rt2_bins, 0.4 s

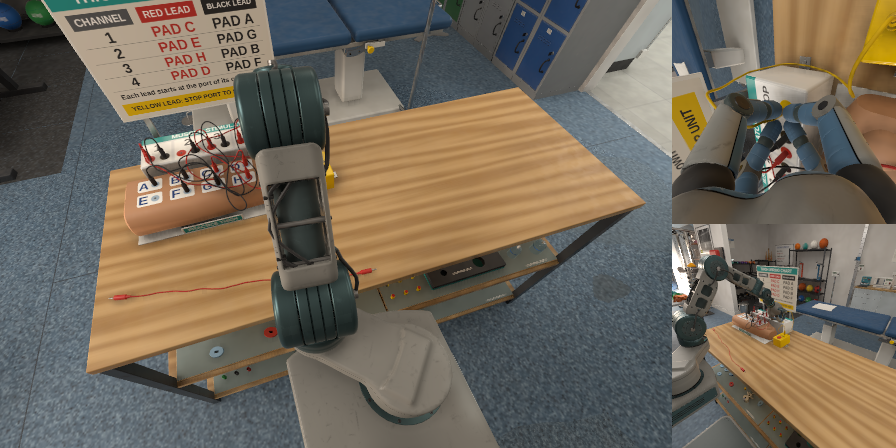R 736 86 951, 61 1 -79, -56 71 -42, 10, tips 0 -17 157, 12 0 155, 0 13 155, -17 0 157. Base. Head -18 56. Camera 7 141 1526, 53 -17 -83, -31 -95 0

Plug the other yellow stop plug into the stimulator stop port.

0 128 132 127 128 128 128 255 128 131 127 124 128 126 128 124 127 133 128 126 128 128 128 128 128
